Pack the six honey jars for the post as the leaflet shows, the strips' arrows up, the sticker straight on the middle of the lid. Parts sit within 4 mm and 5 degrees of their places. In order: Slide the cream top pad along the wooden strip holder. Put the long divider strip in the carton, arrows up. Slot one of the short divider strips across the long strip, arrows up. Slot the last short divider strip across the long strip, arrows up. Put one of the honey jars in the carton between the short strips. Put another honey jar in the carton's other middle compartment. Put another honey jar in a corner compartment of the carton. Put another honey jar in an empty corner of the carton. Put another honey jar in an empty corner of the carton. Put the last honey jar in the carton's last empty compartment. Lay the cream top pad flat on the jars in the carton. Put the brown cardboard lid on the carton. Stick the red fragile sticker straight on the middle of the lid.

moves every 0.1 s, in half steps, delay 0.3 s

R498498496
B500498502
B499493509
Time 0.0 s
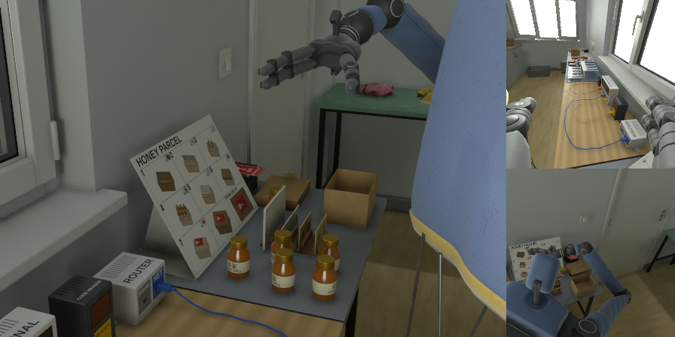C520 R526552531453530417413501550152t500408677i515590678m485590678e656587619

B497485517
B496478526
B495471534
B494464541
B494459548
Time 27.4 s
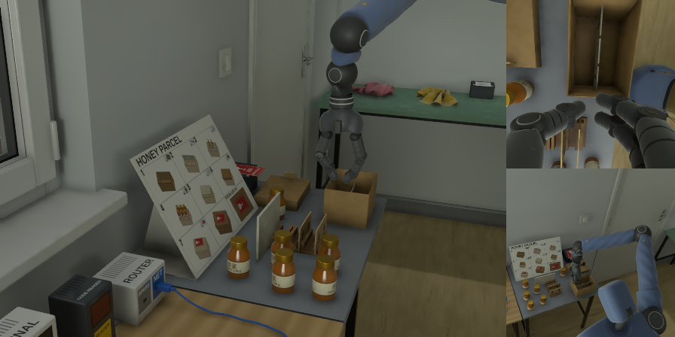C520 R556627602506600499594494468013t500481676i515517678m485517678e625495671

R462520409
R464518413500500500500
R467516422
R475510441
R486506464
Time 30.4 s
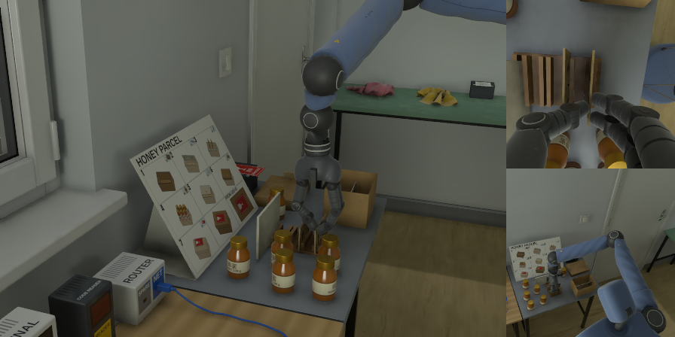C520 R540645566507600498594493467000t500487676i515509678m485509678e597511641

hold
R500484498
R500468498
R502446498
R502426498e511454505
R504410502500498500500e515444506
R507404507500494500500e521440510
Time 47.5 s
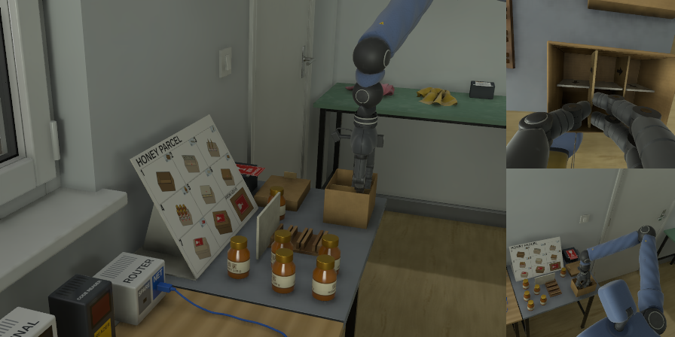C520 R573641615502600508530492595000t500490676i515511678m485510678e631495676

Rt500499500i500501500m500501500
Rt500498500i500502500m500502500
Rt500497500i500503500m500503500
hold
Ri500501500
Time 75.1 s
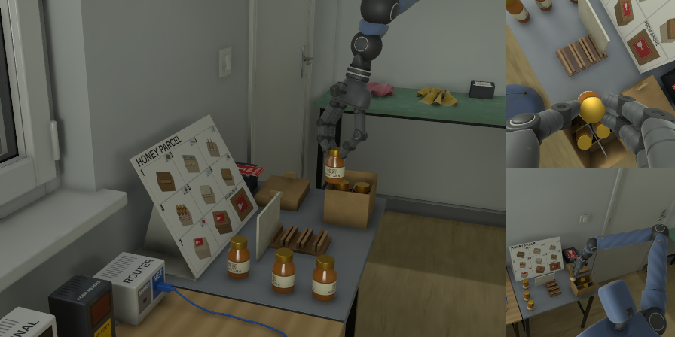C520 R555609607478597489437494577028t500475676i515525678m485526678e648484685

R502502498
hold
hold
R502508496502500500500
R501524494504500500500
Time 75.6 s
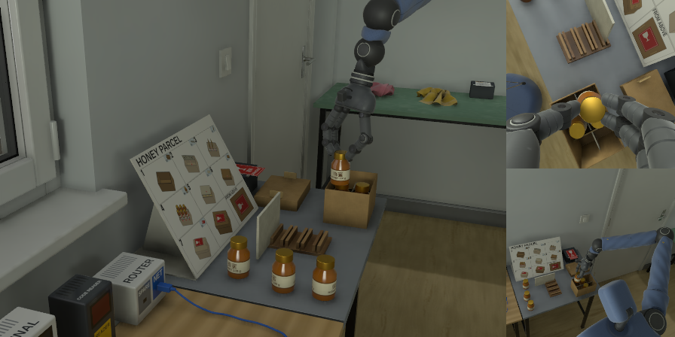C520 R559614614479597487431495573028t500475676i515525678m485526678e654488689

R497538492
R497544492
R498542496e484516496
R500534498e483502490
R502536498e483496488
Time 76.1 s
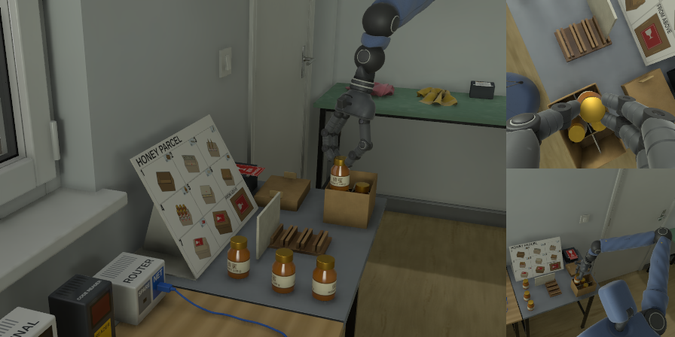C520 R559619613479597488431494573028t500475676i515525678m485526678e651490688

R502540500e483494488
R502534500e485500490
R502522500t500509498i500493498m500492498e491504495
R502510498t500503499i500497499m500497499e496504500
Rt500499500i500501500m500501500
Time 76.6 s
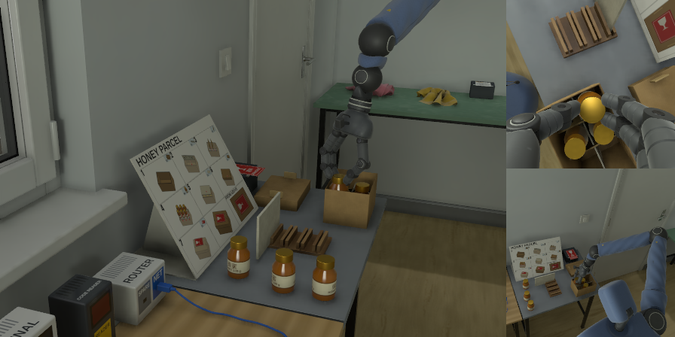C520 R559632613479597488432494573028t500475676i515525678m485526678e645491685

Rt500498500i500502500m500502500
Rt500497500i500504500m500504500
Rm500503500
Rt500497500m500502500
hold
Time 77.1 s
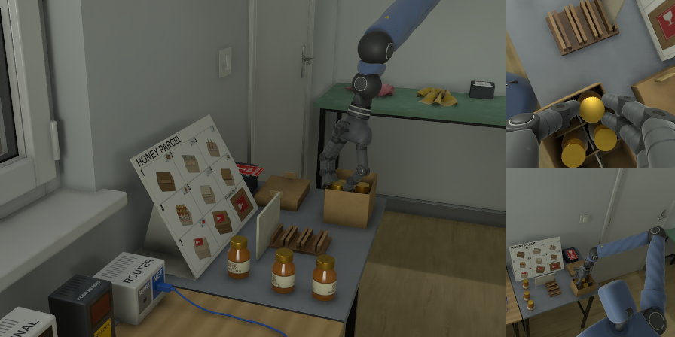C520 R559635613478597488432494573031t500473677i515526678m485527678e643491684

Ri500502500
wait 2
R500486498
R500470496t500496500i500505501m500504500
R499448490t500495500i500505500m500505500
R498434482502504498500i500504500
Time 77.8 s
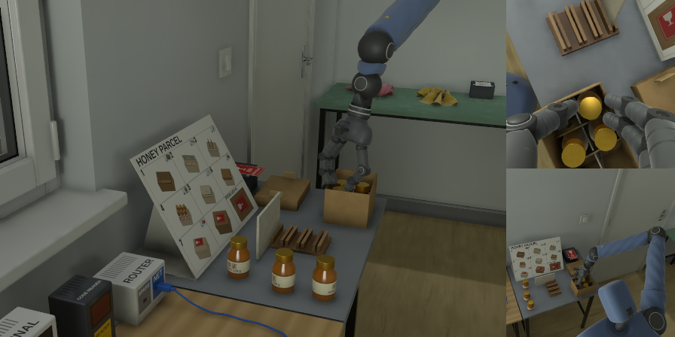C520 R559635613478597488432494573038t500469677i515529678m485530678e643491684

R492444461503508494500
R487464438503512492500t500499500e447470450
R479486417505518489500
R477500403506522487500
R477508399506522487500
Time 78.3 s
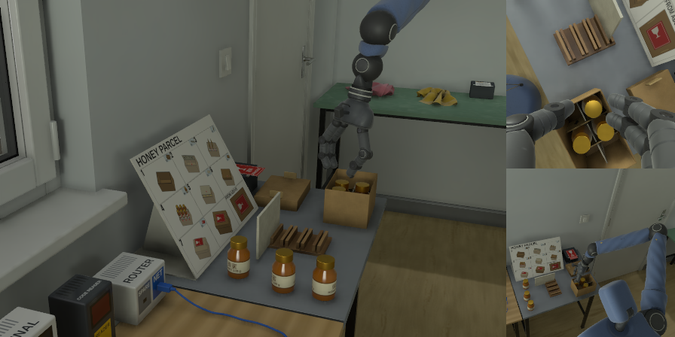C520 R558622607480598490434494575047t500465677i515534678m485534678e643483681

R481508401506520487500
R481508401506520487500e414510406
R479508399506522487500e419512402
R480510397505522489500e425520403
R479510399505522489500
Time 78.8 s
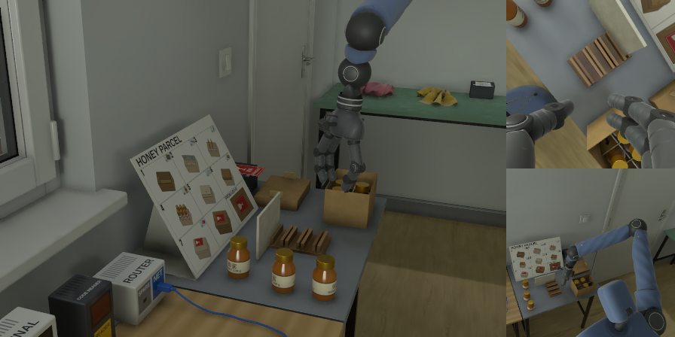C520 R552623582492600498450498587048t500464677i515534678m485535678e619481659

R479508401506520487500
R479510401506520487500
R479510399505522489500
R479510401505522489500
R479510401506520487500
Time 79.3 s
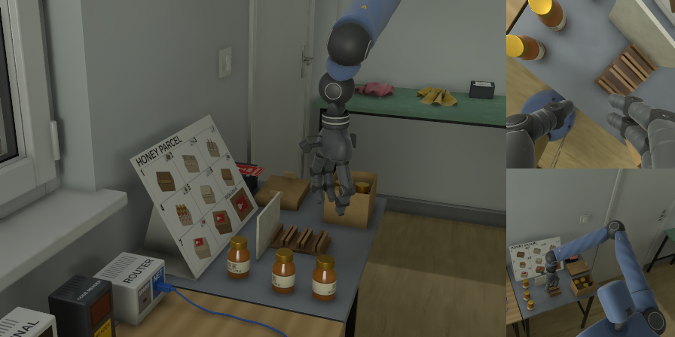C520 R546626555505600503469498595048t500464677i515534678m485535678e598485631

R479508401506520487500
R481510407505520489500
R483508418505518491500
R489506440503512494500
R494502463502508496500
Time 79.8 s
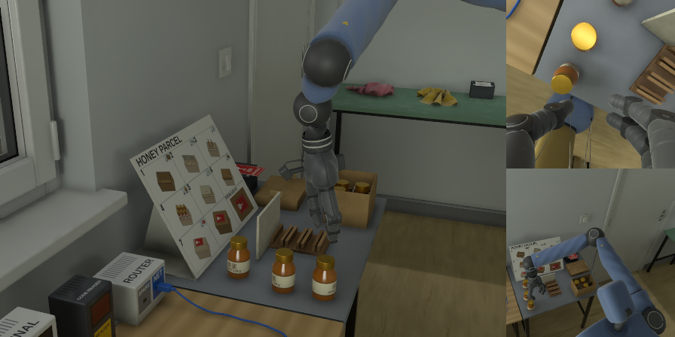C520 R540629528519598506489496599048t500464677i515534678m485535678e585495602

R498498484
hold
hold
hold
hold
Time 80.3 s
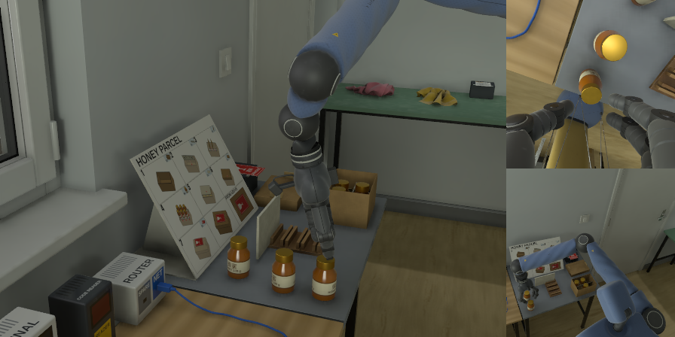C520 R537631516525597507498494600048t500464677i515534678m485535678e581501586

hold
R502498500
R502500502
hold
R502498500
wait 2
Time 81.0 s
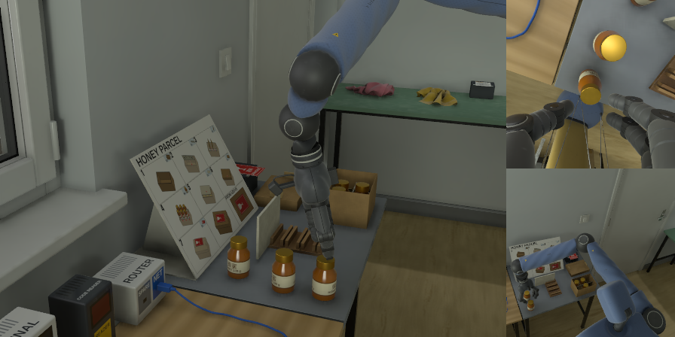C520 R537631516525597507498494600048t500464677i515534678m485535678e581501586

R502508498
R502520498t500503500i500497500m500497500
R502530496t500504499m500497499
R502534496t500502500m500497500
R504530498t500504499i500497499m500497499
R504520498t500500501i500499500m500499500
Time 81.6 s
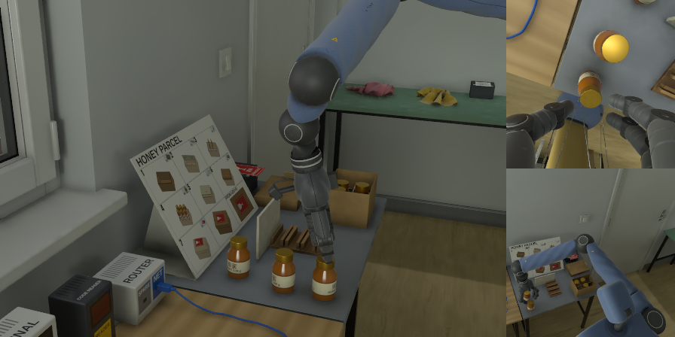C520 R537634516525597506498494600045t500466677i515533678m485533678e580503586

R502510498t500499500
Ri500501501
hold
Rt500504500i500496500m500497500
Ri500494500m500496501
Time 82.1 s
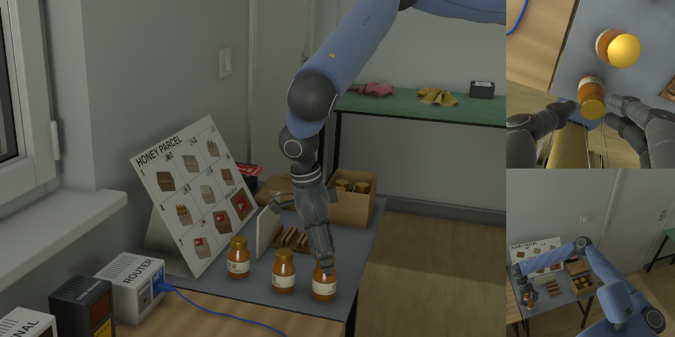C520 R537641516525597507498494600041t500467677i515531678m485531678e579508585

Rt500505500
Rt500505500i500495500m500496500
Rt500505500i500496500m500500499
Rt500501499i500498499m500498499
Rt500505498i500495498m500494498
Rt500509497i500492497m500490498
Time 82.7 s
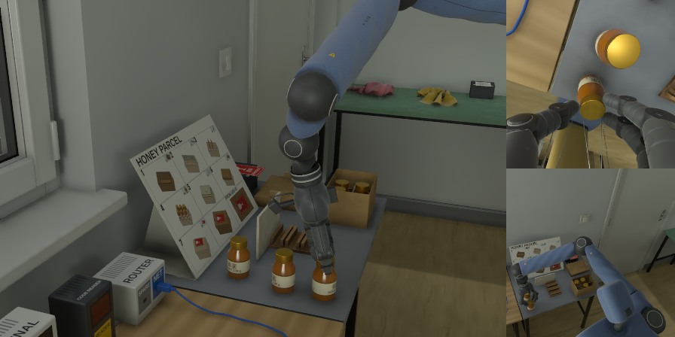C520 R537641516525597507498494600032t500472676i515526678m485528678e579508585

Rt500508497i500494498m500493498
Rt500508497i500493498m500493498
hold
hold
R502484500t500509497m500492498
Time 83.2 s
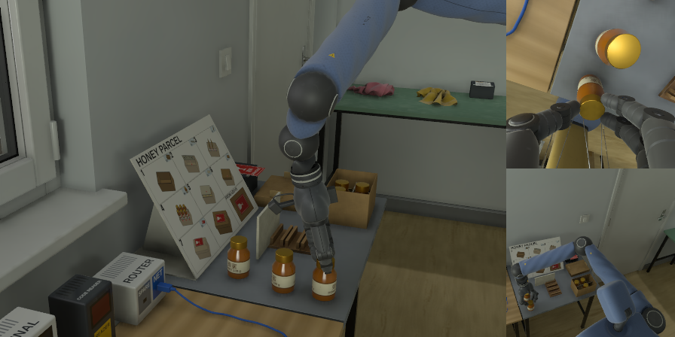C520 R537641516525597507498494600028t500474676i515524678m485526678e579508585

R502466500i500493498
R502438500
R502414500t500510497i500492498
R503400508t500512497i500491498m500490498
R508400517t500512496i500491497e523414511
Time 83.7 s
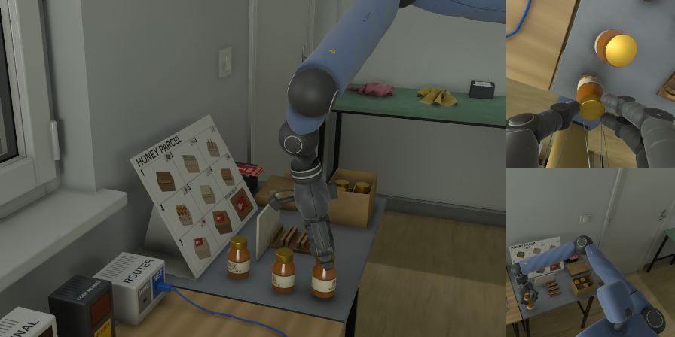C520 R537638516524597507498494600028t500474676i515524678m485526678e580505586

R516414540500498500500i500490497m500490497e529406524
R523432563t500512496e531426548
R531460584500498498500
R533482594500496498500
R535492599500496498500
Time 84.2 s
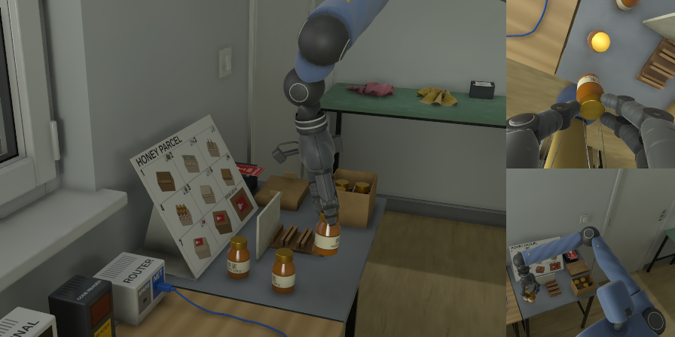C520 R539614521523597507497494600027t500475676i515523678m485525678e585484591

R535494599500496498500
R535496597500496498500
R535498595500496498500
R535498595502494498500
R535496595
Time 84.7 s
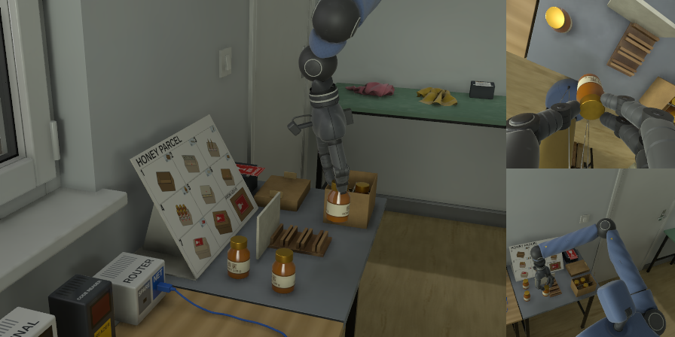C520 R548608547524597507494494600027t500475676i515523678m485525678e594476614

R534496592500496500500e541484565
R535496595500496500500
R535496595502496498500
R535496595502496498500
R533496594502496500500e548508572
